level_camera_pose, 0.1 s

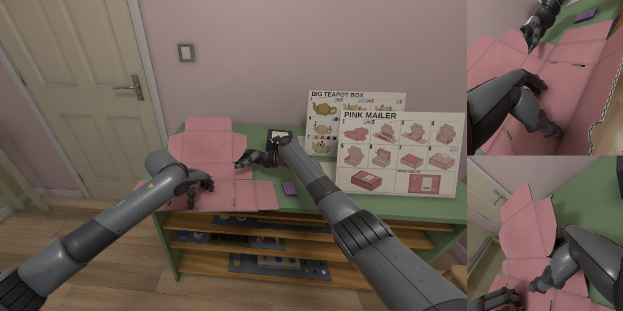R 11 461 626, -94 25 -21, -13 28 95, 80, tips 17 -1 124, 28 95 125, 6 95 124, -17 96 121. L -117 503 480, 1 100 -1, -53 0 -85, 78, tips 17 1 124, 28 -94 125, 6 -93 123, -17 -95 121. Base. Camera 1321, 0 57 82, 100 0 0
R503615407406525479487528595080t500500500i500500500m500500500r500500500 L471626370501600499447500415078t500500500i500500500m500500500r500500500 B500500500

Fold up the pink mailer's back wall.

R503613403406527480487524596080t500501500m500499500 L470631370500600495446495416080t500499500i500499500m500496502
